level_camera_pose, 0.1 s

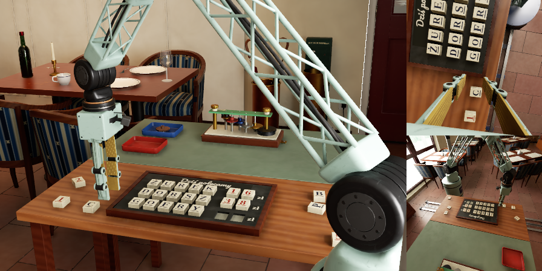R -290 617 1334, 3 100 -1, -27 0 -96, 56. Base. Camera 690, -1 33 94, 100 2 0
R427654583503600499473500404056 B500500500

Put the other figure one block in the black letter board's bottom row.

R410655588500600500473500404056
